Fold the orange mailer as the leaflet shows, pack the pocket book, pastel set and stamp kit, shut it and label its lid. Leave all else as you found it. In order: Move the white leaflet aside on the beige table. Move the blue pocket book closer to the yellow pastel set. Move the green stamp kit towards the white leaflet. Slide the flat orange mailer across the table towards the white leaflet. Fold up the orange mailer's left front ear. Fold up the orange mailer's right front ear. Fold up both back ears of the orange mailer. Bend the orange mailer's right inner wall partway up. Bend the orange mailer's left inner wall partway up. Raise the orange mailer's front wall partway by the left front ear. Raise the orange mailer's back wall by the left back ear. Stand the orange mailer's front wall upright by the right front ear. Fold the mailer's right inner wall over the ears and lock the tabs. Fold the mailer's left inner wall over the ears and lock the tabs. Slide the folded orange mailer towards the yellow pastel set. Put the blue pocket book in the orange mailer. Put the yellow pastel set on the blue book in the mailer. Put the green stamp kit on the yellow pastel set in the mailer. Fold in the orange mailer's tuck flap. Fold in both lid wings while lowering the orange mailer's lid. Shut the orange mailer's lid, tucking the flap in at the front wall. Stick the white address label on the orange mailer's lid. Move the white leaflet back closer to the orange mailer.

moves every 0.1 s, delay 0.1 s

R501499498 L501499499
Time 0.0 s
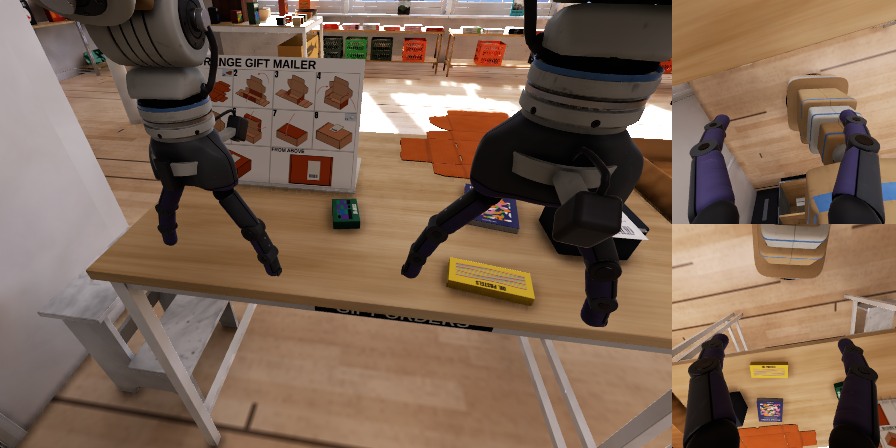C538 R533551301500600500406500535126t500426646i500574647e562481249 L463563326500600500593500464126t500575646i500426647e414485300 E521537

R501497498 L500497499
R501493498e499498503 L500493498e500499505
R500488498e499493505 L500487498e500496507
R500483499e499488505 L501482498e500490508
R500478498e497484504 L501477498e501486507
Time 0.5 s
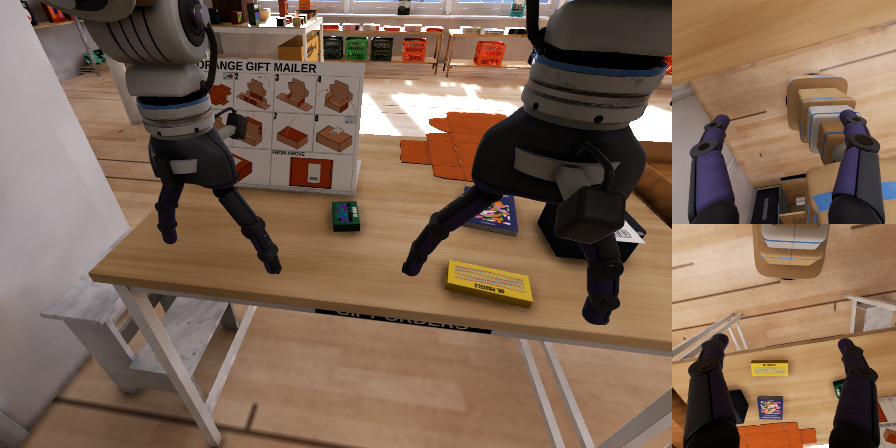C538 R533550301500600500406500535126t500426646i500574647e562482251 L463562326500600500594500465126t500575646i500426647e414487302 E521537

R500473498e495481503 L501473498e502483506
R501471498e493479501 L501471499e502481504
R501473498e494480501 L501473499e502482504
R501476498e496481502 L501475499e502482504
R500477499e497481503 L500477498e501482504
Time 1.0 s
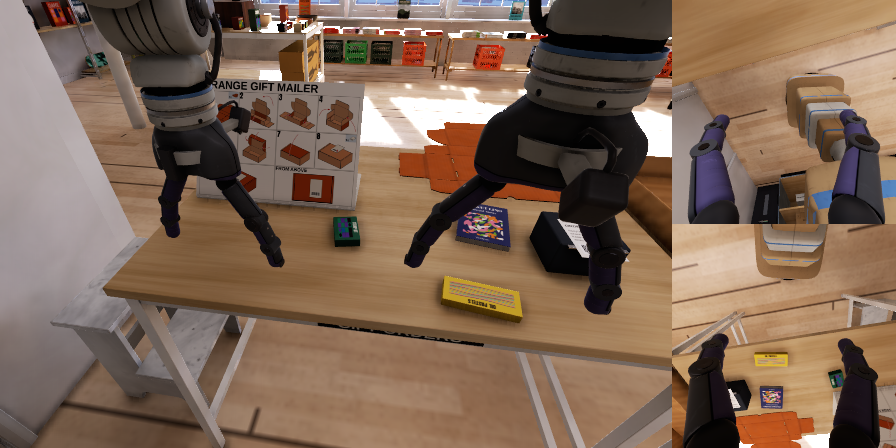C538 R534549302500600500407500535126t500426646i500574647e561484252 L464561328500600500593500464126t500575646i500426647e414490305 E521537

R500477499e497481503 L500476498e501481503
R500477498e498481502 L500476498e502480502
R501477498e498481502 L501476499e502479501
R502477498e498480502 L501476498e502478500
R501476498e497480502 L501476498e502477500
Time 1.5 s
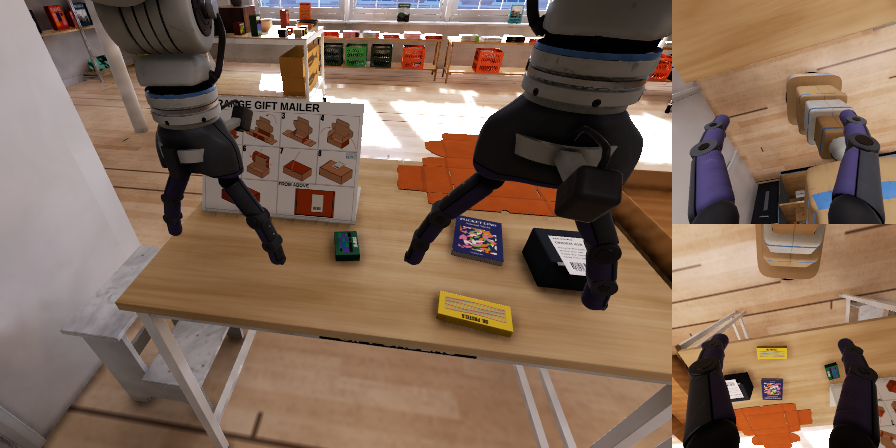C538 R534549304500600500406500535126t500426646i500574647e560484254 L464561329500600500593500464126t500575646i500426647e415490307 E521537

R501477498e497480501 L501477498e502478500
R501477498e497480501 L501477499e502479501
R501477498e499479501 L501477499e501479501
R500477498e499479501 L501476498e501478501
R501477498e498479501 L501476498e501478500
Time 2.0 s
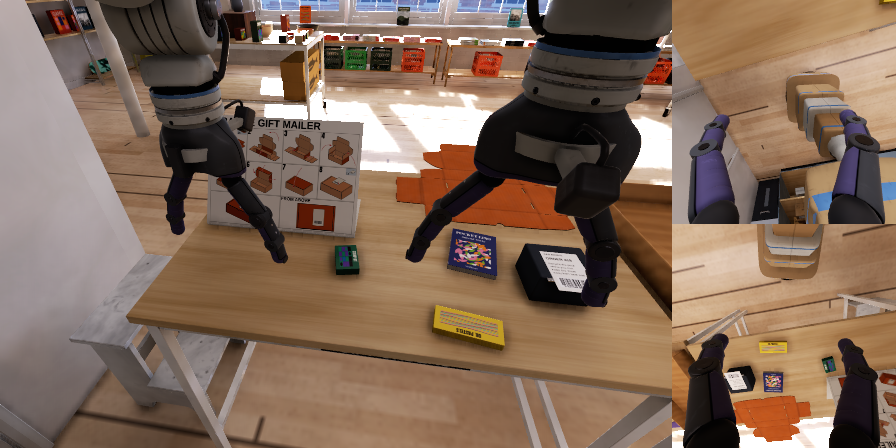C538 R535549304500600500406500535126t500426646i500574647e560486255 L464561330500600500593500464126t500575646i500426647e416491307 E521537

R501476498e497478500 L501475498e502477500
R501477498e498479501 L500476499e502478500
R500479498e499480502 L500478499e501479501
R500482498e502481503 L501481498e501481502
R501486498e504485503 L501486498e501485503
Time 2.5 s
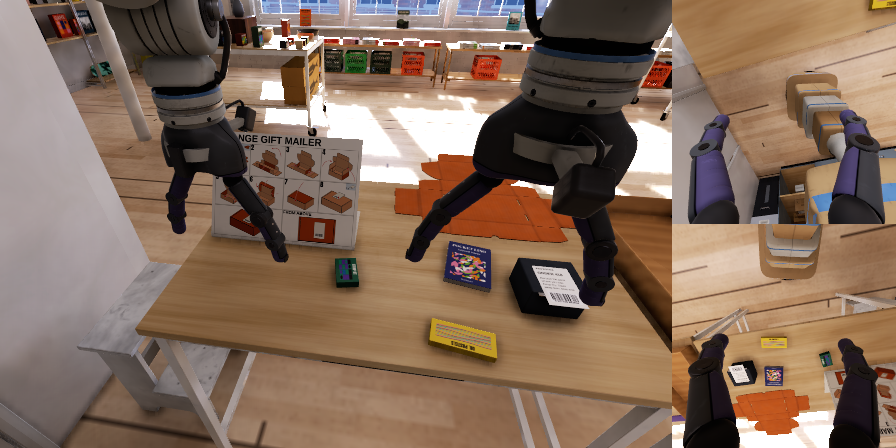C538 R535550305500600500406500535126t500426646i500574647e560486255 L465562330500600500593500464126t500575646i500426647e416491308 E521537

R502492498e502492503 L501491498e501491502
hold
L500498498
hold
hold
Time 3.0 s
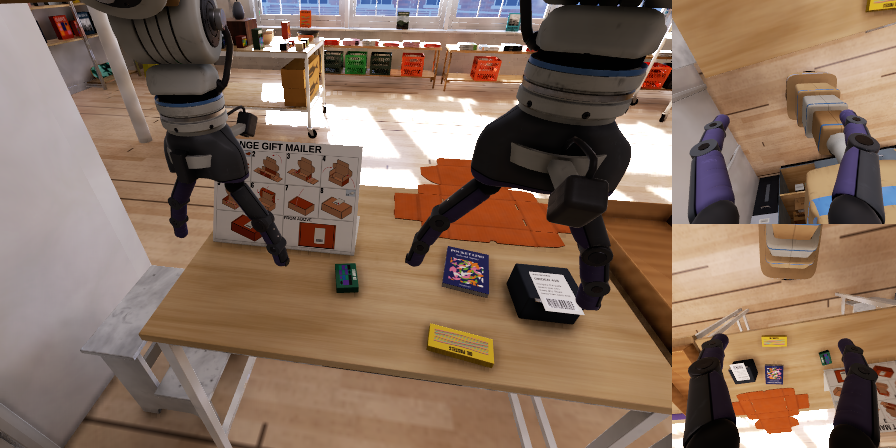C538 R535551305500600500406500535126t500426646i500574647e561486256 L465563330500600500593500465126t500575646i500426647e416491308 E521537

L501498498
R503500498500491501500e503497497 L501499501499497500500t500488500i500512500
R507502497500476501500e509491491 L500502506495490499500e504501501
R511505496500465501500e513491489 L499503511493485498500t500489500i500511500e505500501
R512506495500460502500e515494493 L499503513493483497500t500493499i500510499e506500502
R511507495501459502500e516498496 L498503515494483497500t500494500i500511500e506500502
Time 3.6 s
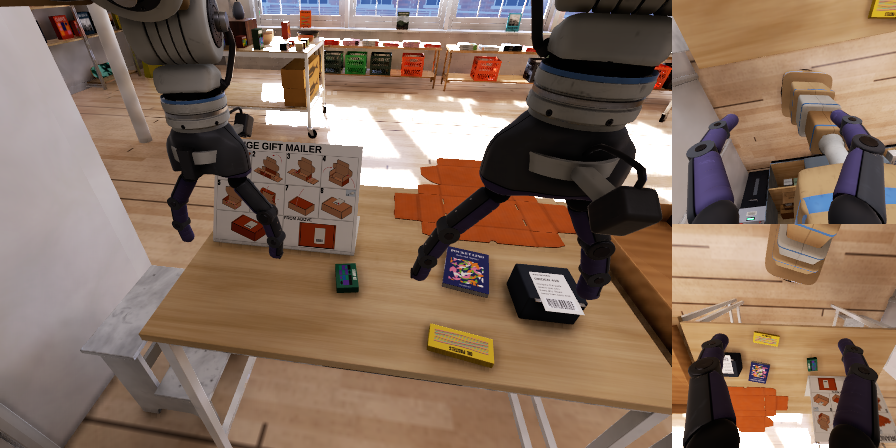C538 R537552305499600500400499508126t500426646i500574647e564483253 L464564333502600494597497476108t500563646i500438647e417491309 E521537

R512507496502460501500e515499497 L498504517494482497500t500494500i500511500e507501503
R513509496502459500500e513498496 L497505520495480497500t500494500i500512500
R514510497503460499500 L498506523495478497500t500493500i500512500
R516513498504461497500 L498508526494474496500t500493500i500512500
R518515499505460495500 L499511529492470495500t500492500i500512500
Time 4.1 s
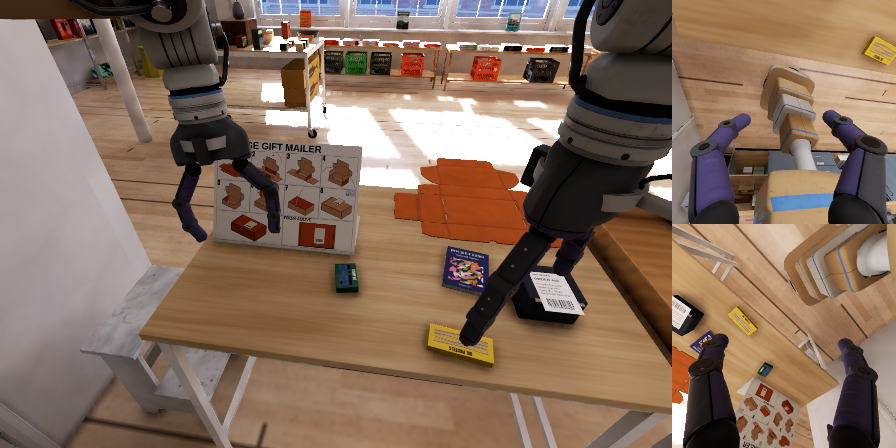C538 R543557304498600501421499439126t500426646i500574647e572481250 L463567343511598485599490510083t500553646i500454647e419493311 E521537

R519516499505460493500 L500512530490467494500t500492500i500512500
R519517500505460491500 L500512530488465493500t500492500i500511500
R517516500505461491500 L498510527488465492500t500492500i500505500
R515514500504461491500e504501499 L497508525488467492500t500490500i500505500
R515512499504461490500e506502501 L496506524488469493500t500488500e506519511
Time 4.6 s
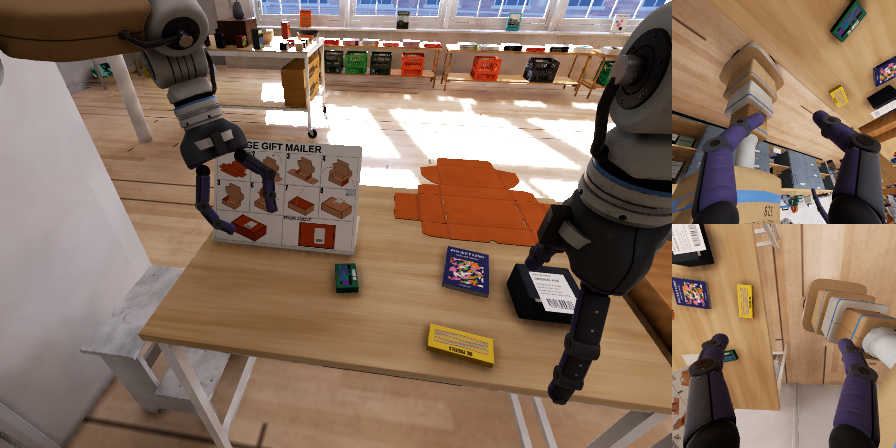C538 R552566305507599511480512403126t500426646i500574647e575480247 L463573359533592478575489565055t500541646i500469647e421505319 E521537

R515512499503462489500e506502501 L497504522489472495500t500498500i500506499
R515511499504461488500e510504503 L497502521490473496500t500489497i500519494
R516511499504461487500 L497503521490473496500t500496499i500505499
R516510499505462486500e512504501 L497503520490474497500t500487497i500512496e507517507
R516509498505463485500e513504500 L497504519490475498500t500501502i500489503e506516506
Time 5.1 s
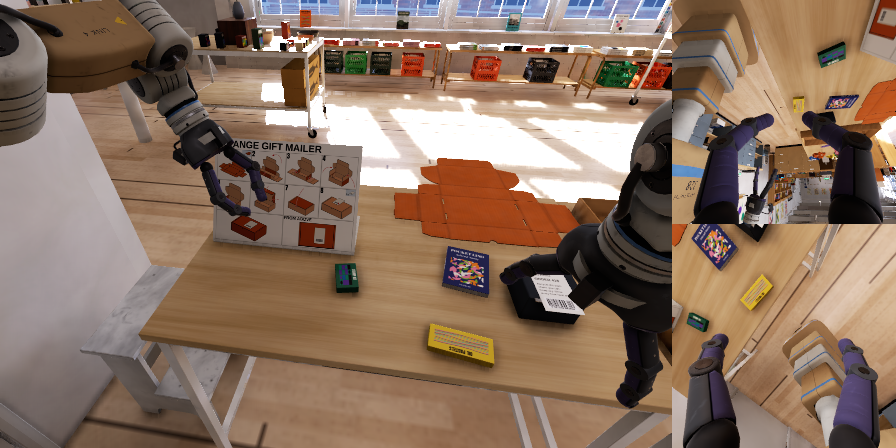C538 R560573305514596525550515415126t500426646i500574647e580480247 L461576372552584482532500595028t500528645i500483644e424514324 E521537

R516507497506464484500e511502498 L498504519491475498500e509517507
R516506496507464483500e513502497 L498504520491474499500t500505502i500489503
R511504496506472487500e516506500 L499503515493480499500
R506502497504485493500e511507503 L500501506496489499500
L501499499
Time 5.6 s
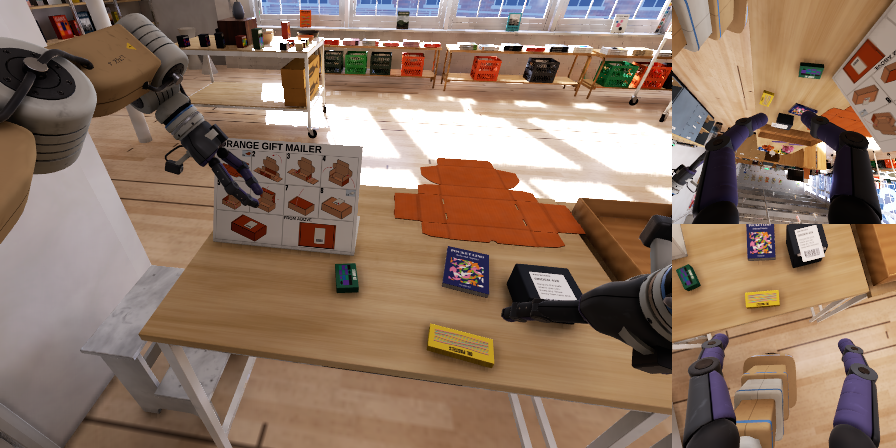C538 R568577305518587546593500464126t500426646i500574647e588482245 L460579383560580493488518598039t500528646i500473647e428522327 E521537

hold
hold
hold
hold
R501498498 L502497496
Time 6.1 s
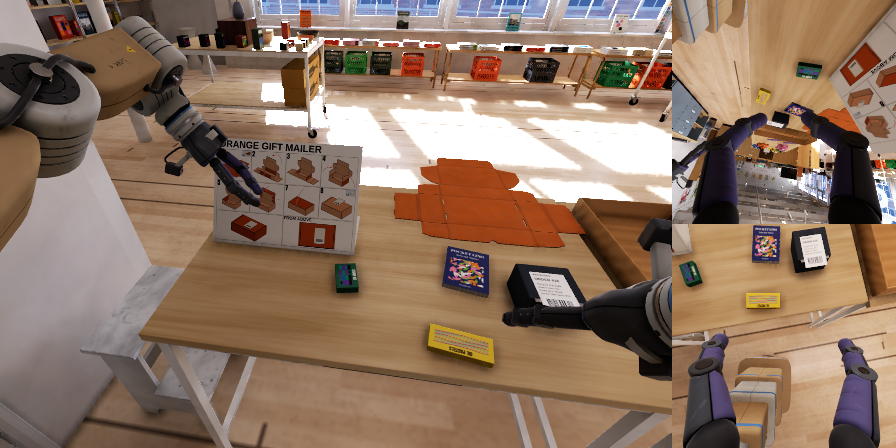C538 R568577305518587547593500464126t500426646i500574647e588482245 L460579383560579493487518598039t500528646i500472647e428523327 E521537

R501498497 L502497494
R501498497
L501498496
hold
hold
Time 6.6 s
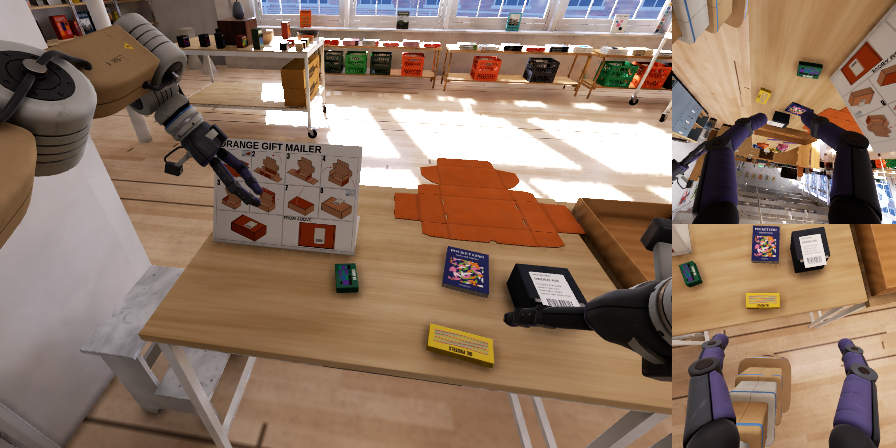C538 R568577305518587547593500464126t500426646i500574647e588482245 L460578383560579493487518598039t500528646i500472647e427522327 E521537

hold
B503505498
B509512494
B515521489
B521529485
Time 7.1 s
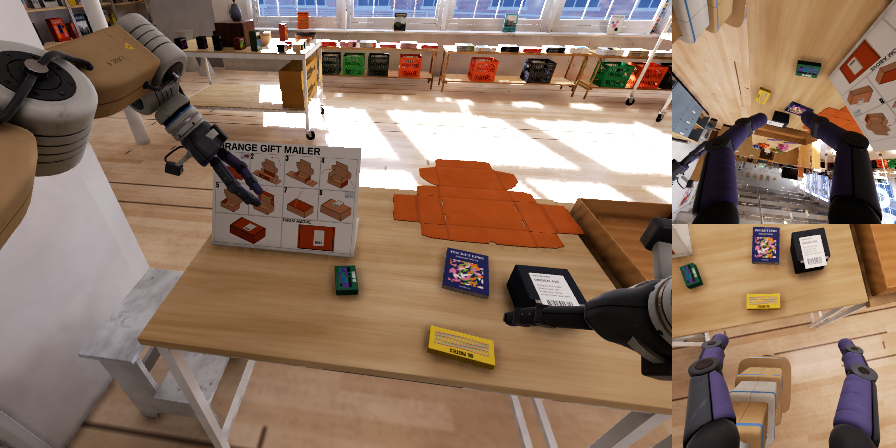C537 R568577306518586547593500464126t500426646i500574647e588482246 L460578383560580494487518598040t500528646i500472647e427522327 E521537

B527537481
B532543477
B536548474
B539552473
B542555471
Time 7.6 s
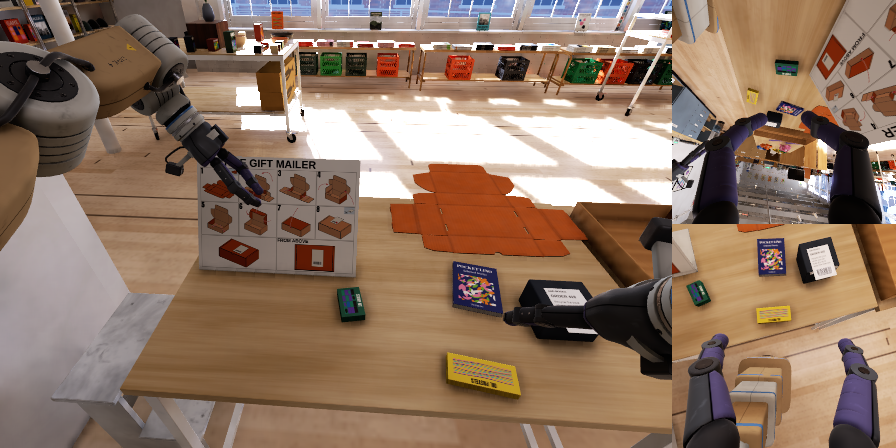C538 R568577306518587547593500464126t500426646i500574647e590482244 L461578383560580493487518598040t500528646i500472647e429522324 E521537

B543557470
B544558469
B543557470
B541555472
R502499497500500500500 B538552473
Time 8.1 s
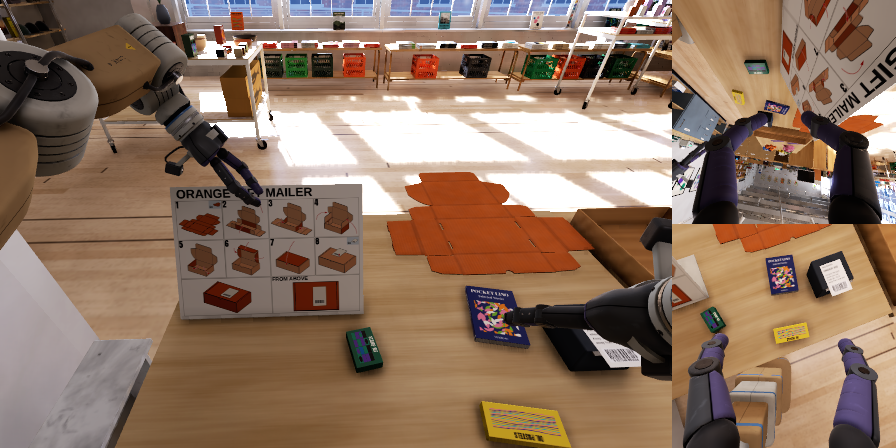C538 R568577305518587547593500464126t500426646i500574647e589482244 L461579383560579493487518598040t500528646i500472647e428522327 E521537

B534547475
B530541478
B526535482
B521528486
B514520490
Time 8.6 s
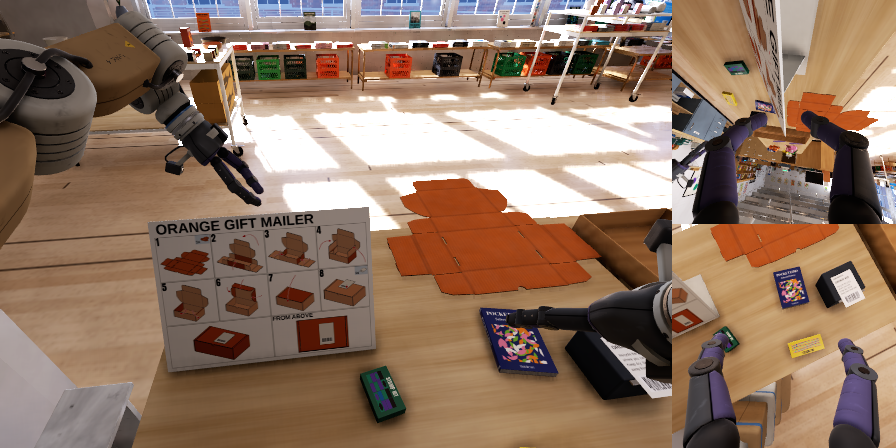C538 R568577305518587546593500464126t500426646i500574647e590482243 L461578382560579493487518598040t500528646i500472647e429522325 E521537

B508511494
hold
hold
hold
hold
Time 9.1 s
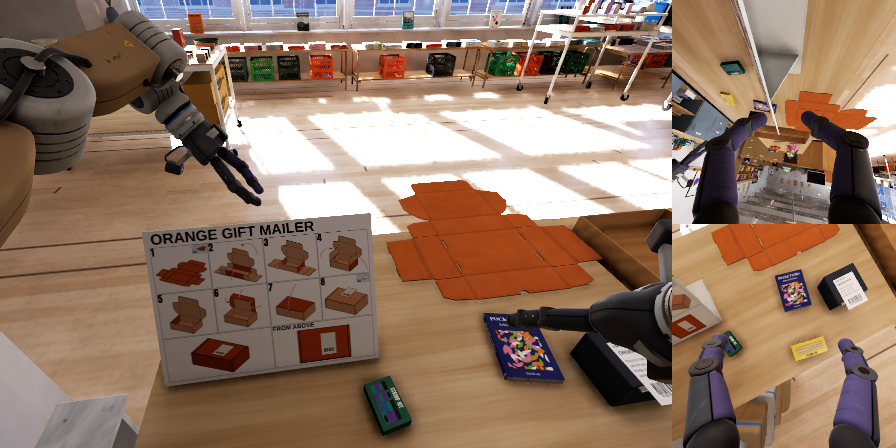C538 R568577305518587547593500464126t500426646i500574647e589482245 L461578382560580493487518598040t500528646i500472647e427521327 E521537

hold
hold
hold
hold
hold
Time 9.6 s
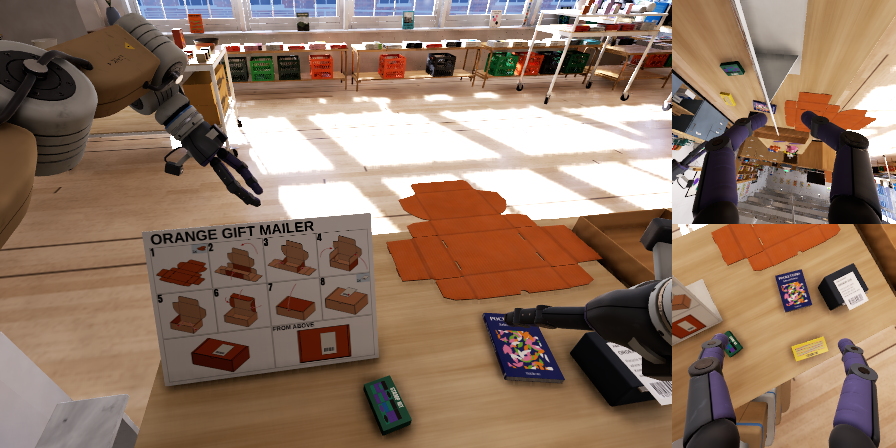C538 R568577305518587546593500464126t500426646i500574647e588482245 L460578383560579493487518598040t500528646i500472647e428522327 E521537

hold
L502510492500499500500e493505500
L504521486e482511500
L503524483e473516499
L502521483e468518497
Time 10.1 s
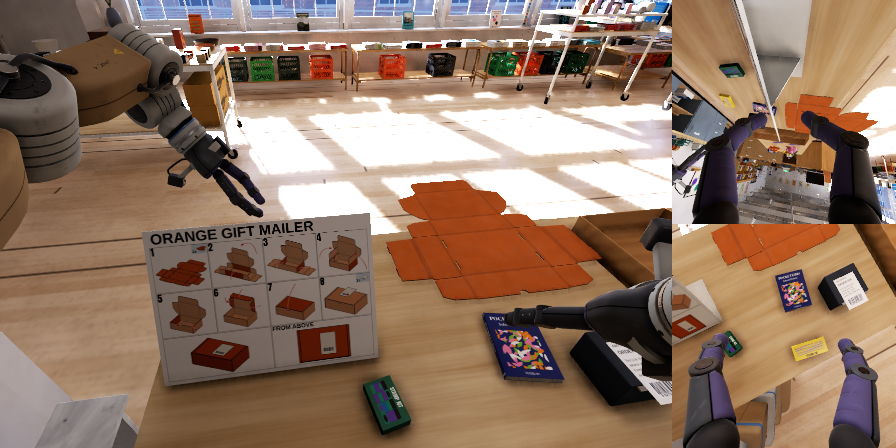C538 R568577305518587546593500464126t500426646i500574647e588482245 L461584380560579494486518597040t500528646i500472647e423524327 E521537

L502520483e466518494
L503518485
L503511489501500500500
hold
hold
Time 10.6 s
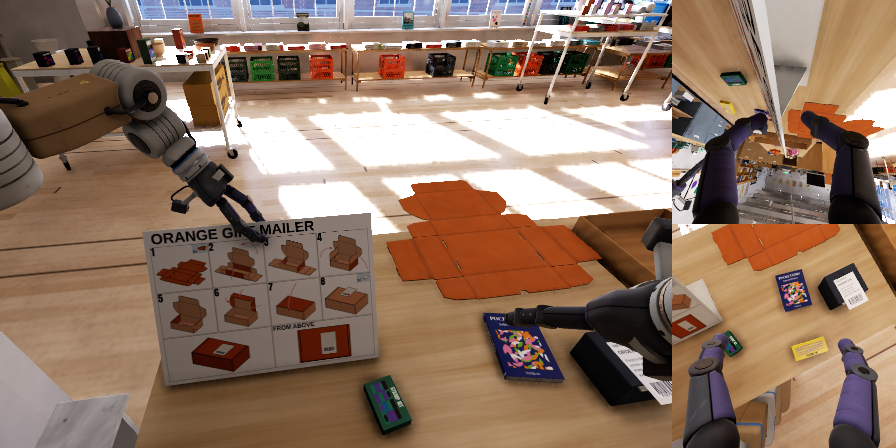C538 R568577305518587546593500464126t500426646i500574647e589482245 L462593374560580494486517598040t500528646i500472647e408532325 E521537

hold
hold
hold
L500498498
hold
hold
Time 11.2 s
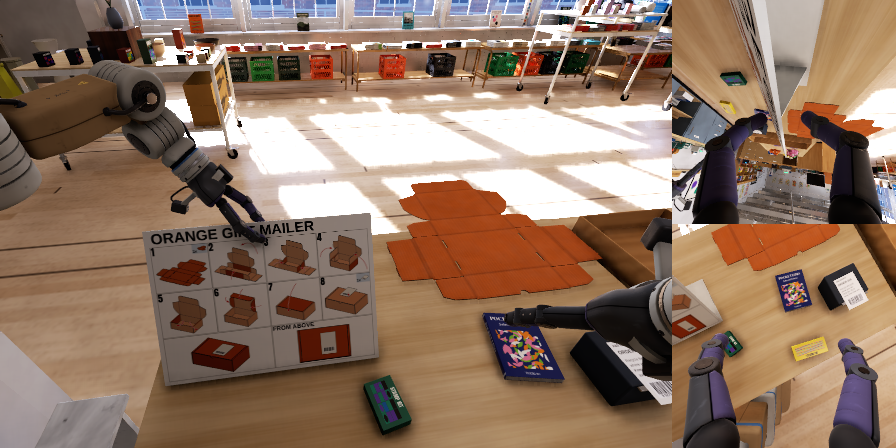C538 R568577305518587546593500464126t500426646i500574647e589482245 L462593375560580494486517598040t500528646i500472647e408532324 E521537

hold
Lt500494500i500505500
hold
Lt500494500i500505500
Lt500494500i500505500
Lt500494500i500505500
Lt500494500i500505500
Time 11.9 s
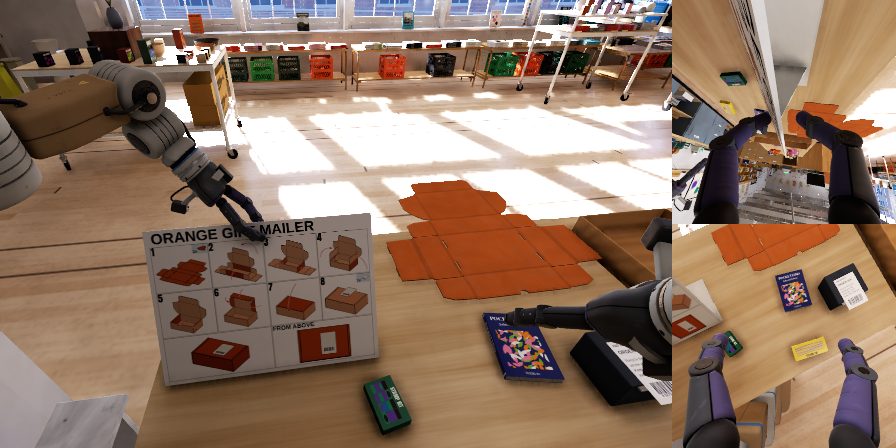C538 R568577305518587547593500464126t500426646i500574647e589482245 L462593375560580494486517598027t500521646i500478647e408532325 E521537

Lt500494500i500505500
Lt500494500i500505500
Lt500494500i500500499
Lt500494500
Lt500494500i500499500
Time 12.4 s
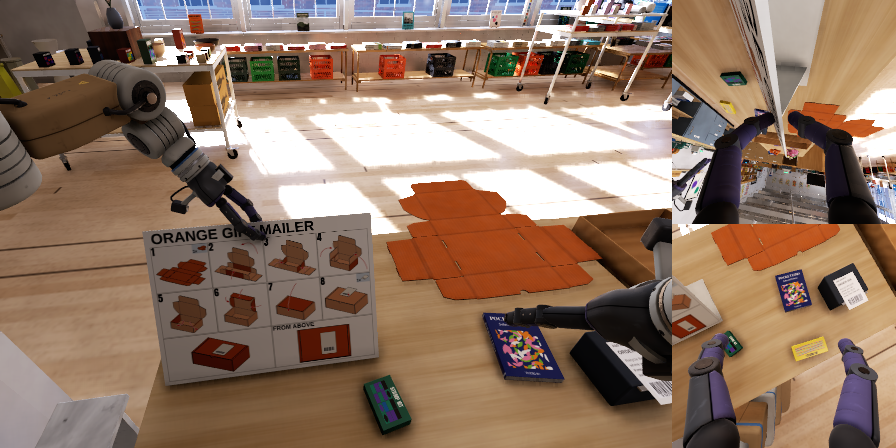C538 R568577305518587547593500464126t500426646i500574647e589482245 L462593375560580494487517598013t500512646i500482647e408532325 E521537

Lt500494500
Lt500496497i500509497
Lt500488493i500523491
Lt500481488i500533483
Lt500484491i500527487
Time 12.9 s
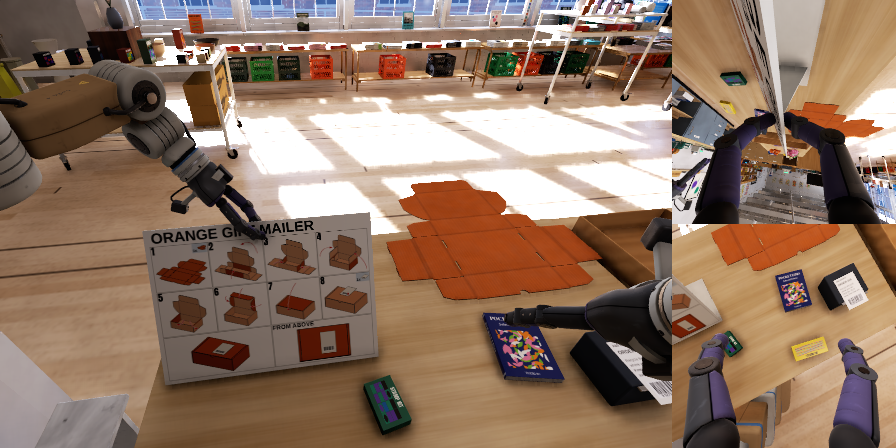C538 R568577305518587546593500464126t500426646i500574647e589482245 L462593375560580494487517598001t500503644i500486645e408532325 E521537

Lt500484491i500524488
Lt500482490i500527486
Lt500481489i500528485
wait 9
L501497495
L502493489e490497495
L503490482e481496491
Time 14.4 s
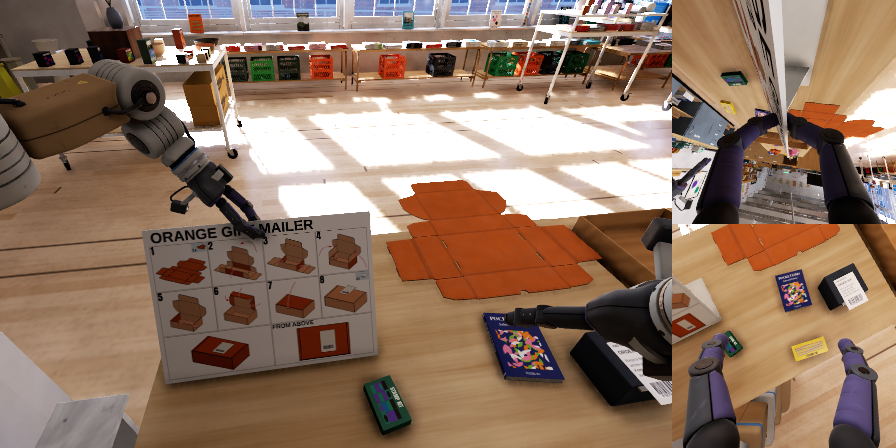C538 R568577305518587546593500464126t500426646i500574647e589482245 L462593374560580494486518597000t500502644i500488645e407532324 E521537

L503489477e478497489
L503488475e481498489
L504488474e482498489
L504489475
L504489475
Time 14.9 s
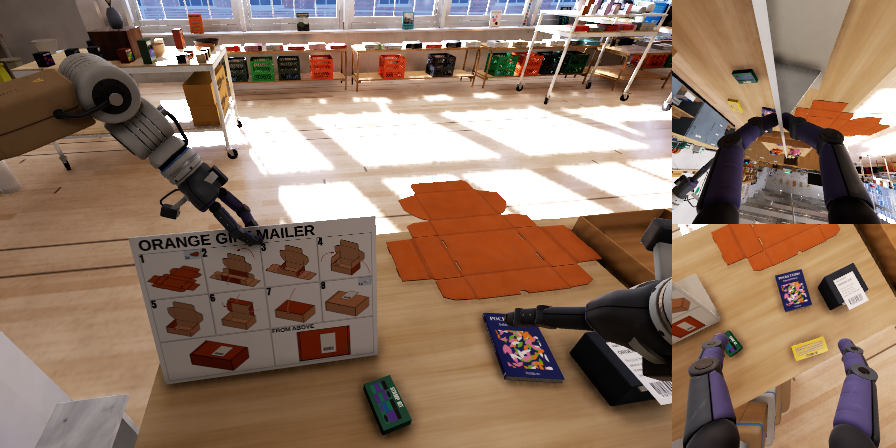C538 R568577305518587546593500464126t500426646i500574647e589482245 L464588363560580495486517598000t500502644i500488645e396531318 E521537

L503486478
L503482483
L502477490
L501474495e504485500
L501478497e506485501
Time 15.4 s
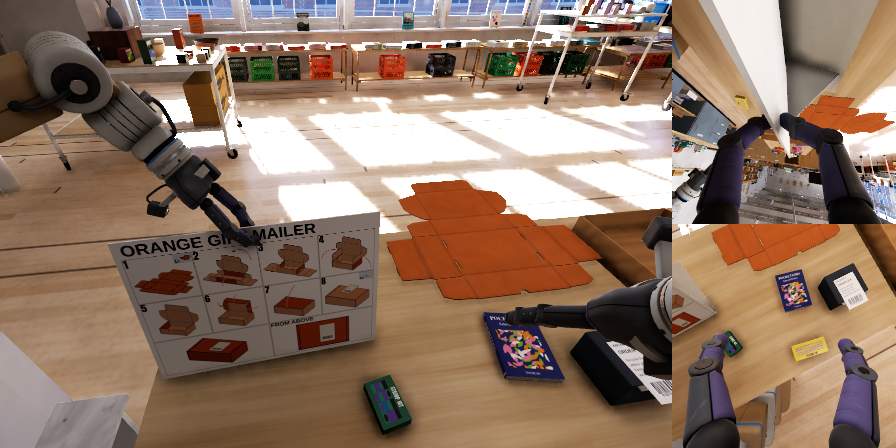C538 R568577305518587546593500464126t500426646i500574647e589482245 L465580355560580495486517598000t500501643i500488645e390529315 E521537

L501487498
hold
hold
hold
hold
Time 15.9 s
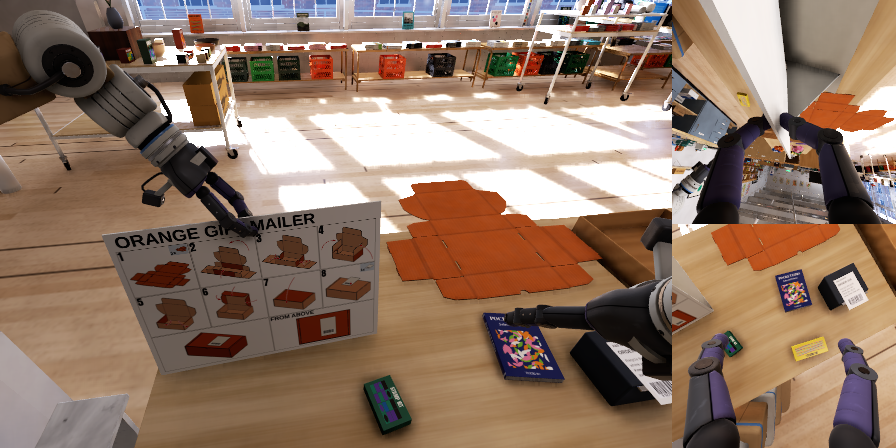C538 R568577305518587546593500464126t500426646i500574647e589482245 L465576355560580494486517598000t500501643i500488645e391526314 E521537

hold
L501498499
hold
hold
hold
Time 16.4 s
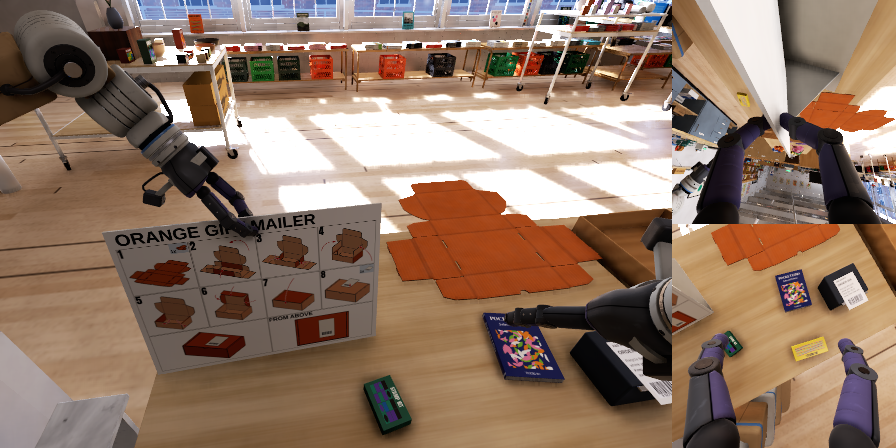C538 R568577305518587547593500464126t500426646i500574647e589482245 L465576355560580494486517598000t500501643i500488645e391526314 E521537

L487497512500488500500
L473497527500475500500
L465498534500469500500
L466498534500469500500
L467498536500469500500
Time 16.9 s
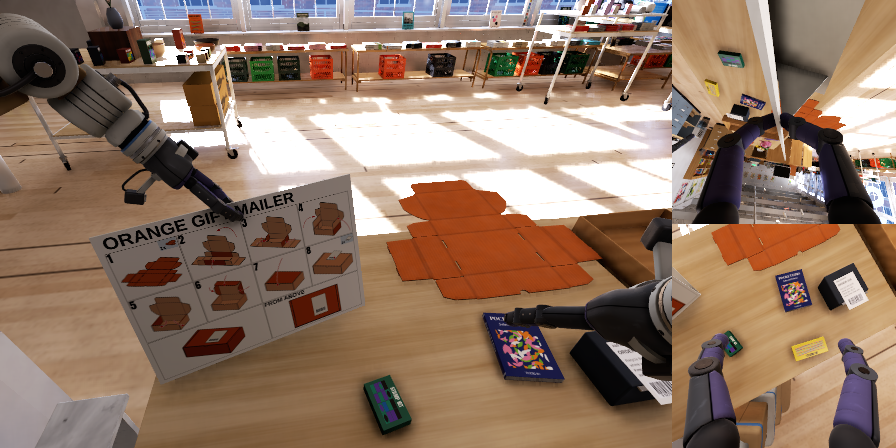C538 R568577305518587547593500464126t500426646i500574647e589482245 L454576367559580514456518588000t500501644i500488645e387528311 E521537

L469497535501470501500
L469497534501470501500
L471498531501472501500t500484490i500529483
L481504520500481500500
L492511508501491500500
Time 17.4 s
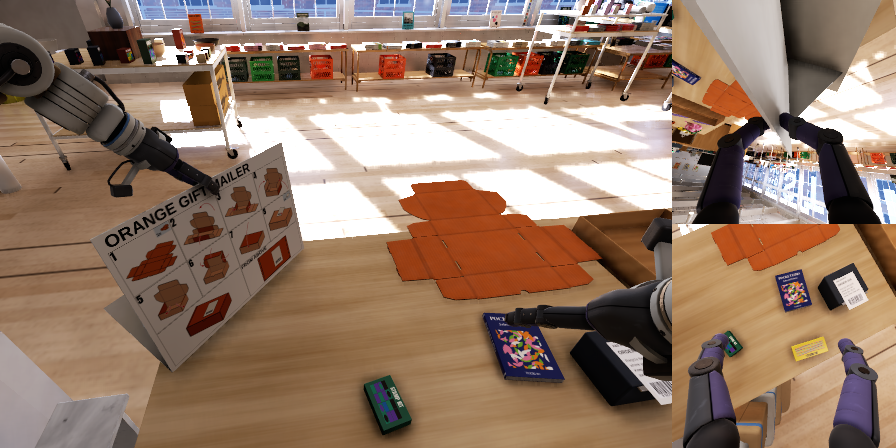C538 R568577305518587547593500464126t500426646i500574647e589482245 L438577385545580540419518555000t500501643i500487645e384529309 E521537

L498516501
L499517499
L495513502
L490509505500500500500
L486507507
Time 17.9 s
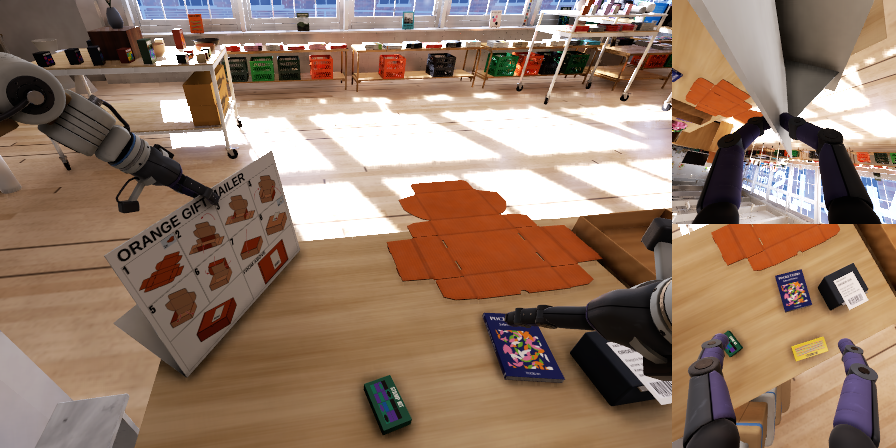C538 R568577305518587547593500464126t500426646i500574647e589482245 L435585388543580543416517552000t500501643i500487645e383533308 E521537

L484507508
L484507508
L484508509
L485509509
L485510508e507500506
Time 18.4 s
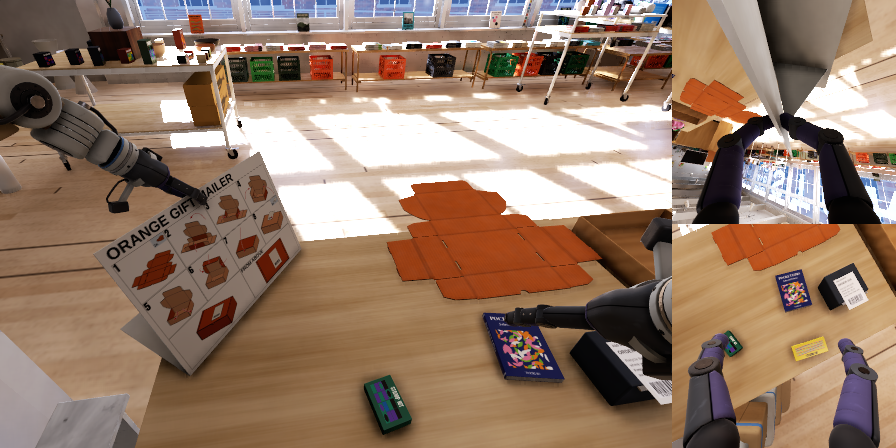C538 R568577305518587547593500464126t500426646i500574647e589482245 L426589393543579543416518552000t500501644i500488645e384534310 E521537

L485510508e506498506
L486510507
L492507504
hold
hold
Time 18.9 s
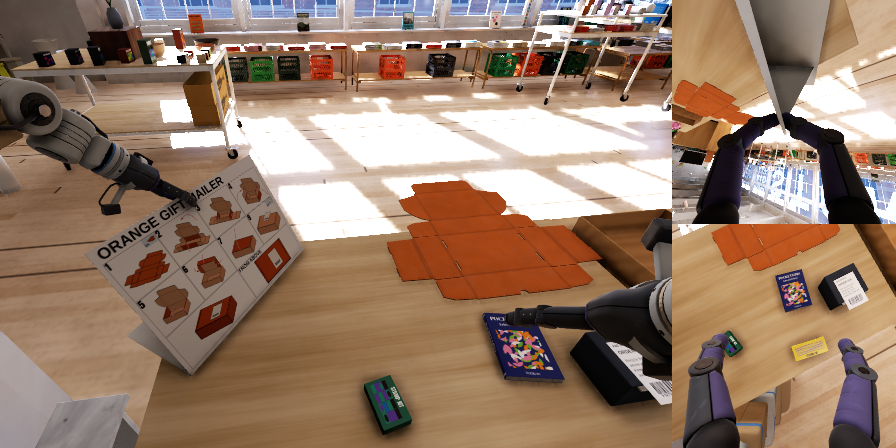C538 R568577305518587547593500464126t500426646i500574647e589482245 L420593397544579543416518552000t500502644i500488645e386534312 E521537

Lt500482489i500528485
L501497498500500500500
hold
L501498498
hold
hold
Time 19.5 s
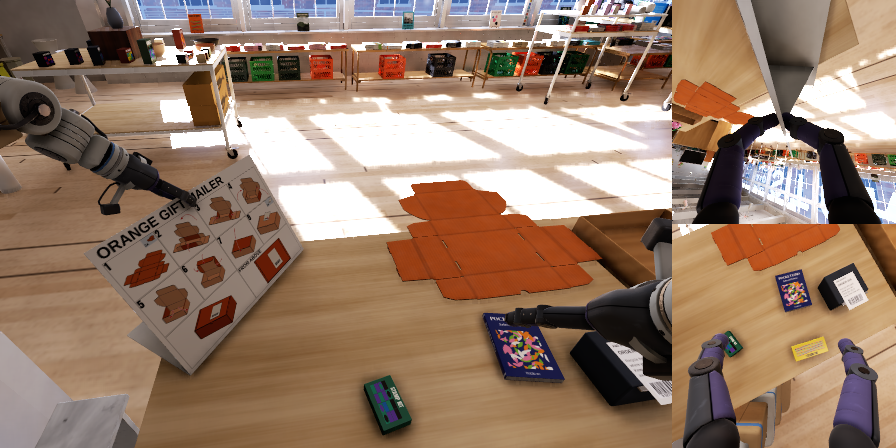C538 R568577305518587546593500464126t500426646i500574647e589482245 L419593397544579543416519551000t500502644i500488645e386534312 E521537

L501497498
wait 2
L501498498
L501499498t500486492i500522490
Lt500495497i500508497
L501499498500500500500t500501500i500499500
Lt500503500i500497500
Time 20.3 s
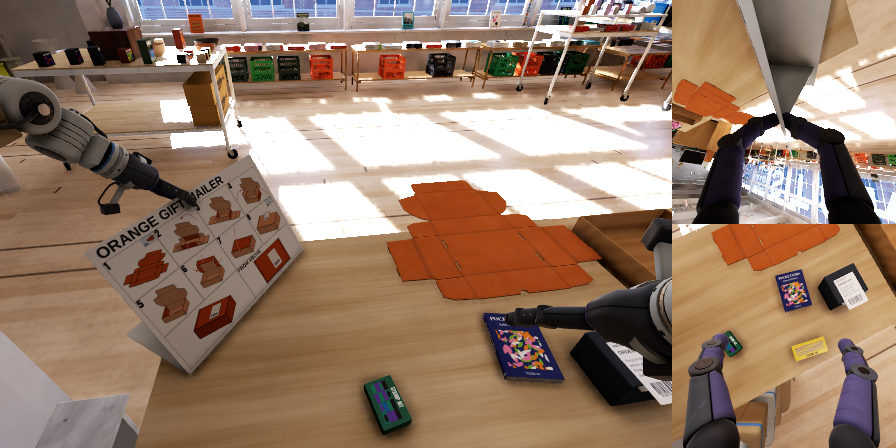C538 R568577305518587547593500464126t500426646i500574647e589482245 L419593397544579543416519551000t500504644i500488645e386534312 E521537

Lt500504500i500495500
Lt500519501i500486501
Lt500521500i500489501
Lt500519500i500495501
Lt500505501
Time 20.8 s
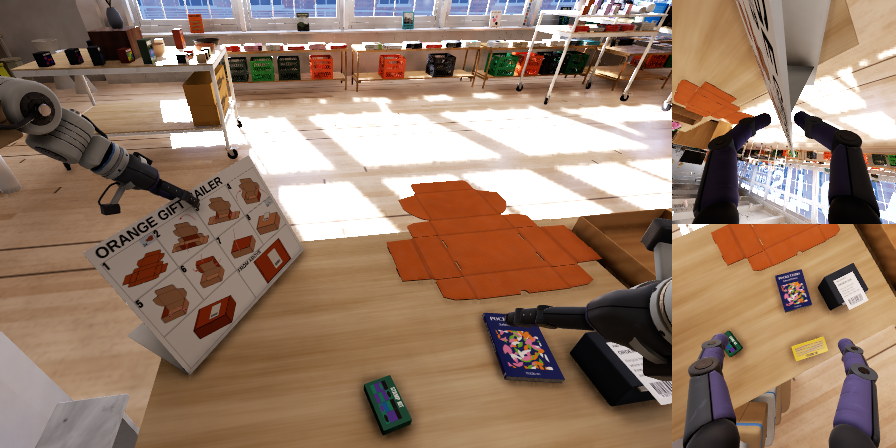C538 R568577305518587546593500464126t500426646i500574647e589482245 L420593397544579543416519551030t500523645i500476646e386534312 E521537

Lt500498501
hold
hold
L500497498
L497490500500500501500
L494483503
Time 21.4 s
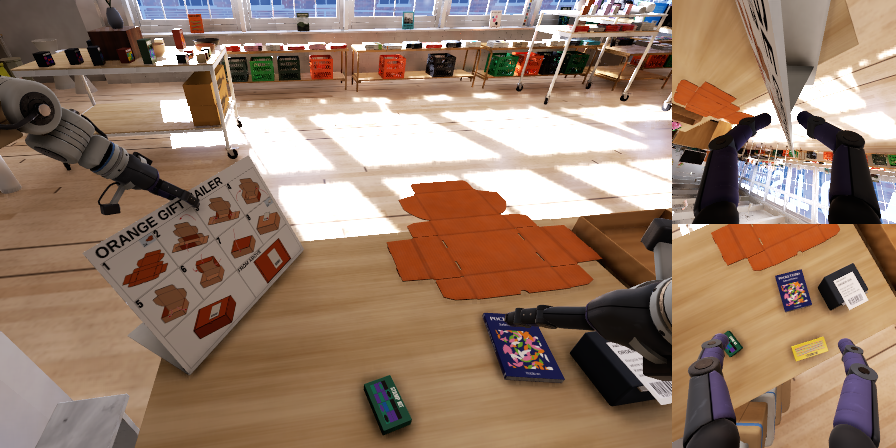C538 R568577305518587547593500464126t500426646i500574647e589482245 L419592397544579543416519551029t500524646i500478646e386534312 E521537

L492478504500500501500
L490477505
L490476505
L491477504
L495484502
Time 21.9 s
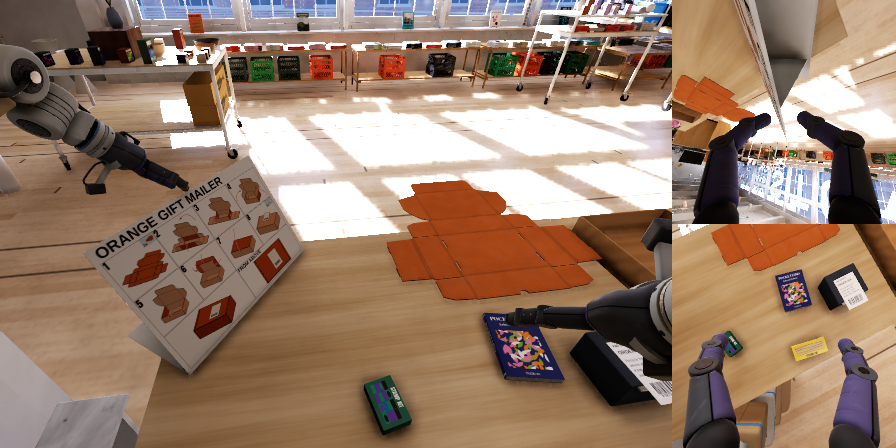C538 R568577305518587547593500464126t500426646i500574647e589482245 L414582401543580542416518551029t500524646i500478646e395526317 E521537

hold
hold
L500499497
hold
hold
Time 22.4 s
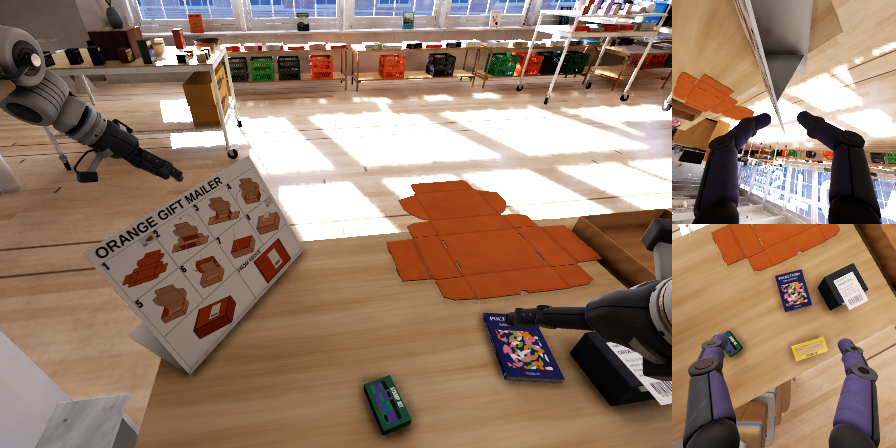C538 R568577305518587547593500464126t500426646i500574647e589482245 L413579402543580542416518551029t500524646i500478646e397525318 E521537

hold
hold
L502498496
hold
hold
hold
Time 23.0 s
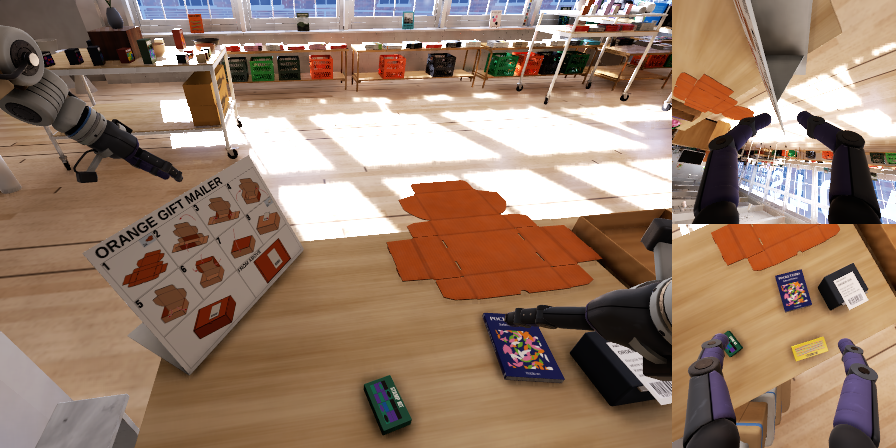C538 R568577305518587546593500464126t500426646i500574647e589482245 L413579401543580542416518551029t500524646i500478646e396525317 E521537

R506502507500498500500 L523501483498513504500t500506500i500493500
R511505516500497500500 L544504468495527507500t500518500i500481500
R515507521500496501500 L554505461494533509500t500523500i500477500e520485507
R515508522500495501500 L556504460494533510500i500482500
R514507521500495500500 L554505459495533510500
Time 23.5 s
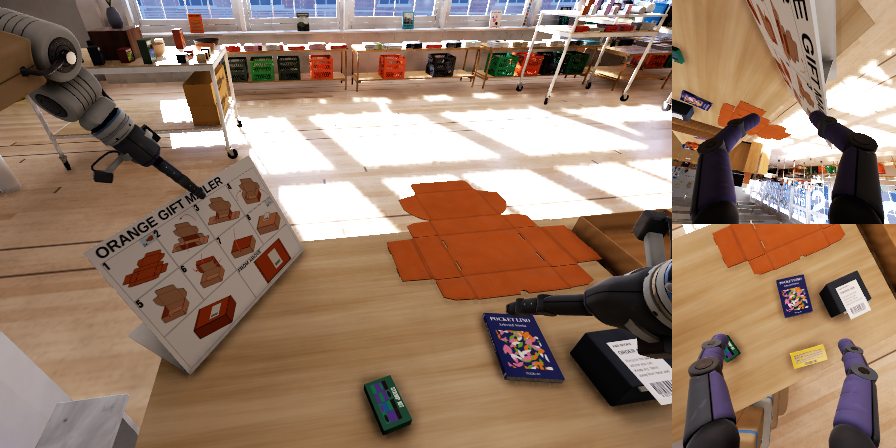C538 R572580312515587547595500469126t500426646i500574647e593486247 L429581390546586522437514577065t500542646i500460647e400522319 E521537

R513506520500496500500e514519512 L553505459496533510500
R513506520500496500500e515521511 L553506460497533510500e530486508
R514507521500496500500e516522511 L555506459499533511500
R515507520501496500500e513522511 L554505459500533511500
R514507521501496500500 L555505459501533511500
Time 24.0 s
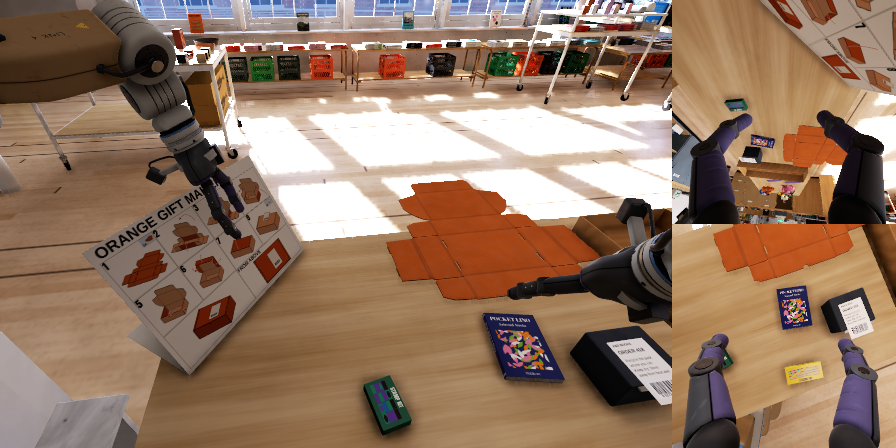C538 R579584324512588547597500476126t500426646i500574647e600494252 L456585370532595494487510599077t500547646i500454646e411514321 E521537

R514507520500495500500 L555505459503532510500
R513506520500495500500 L553505460504532509500
R513506520500496500500e504517510 L553505459505533509500
R513507521501496500500e505521511 L554505459506533508500
R514507521500496501500e503520511 L554506459507532507500
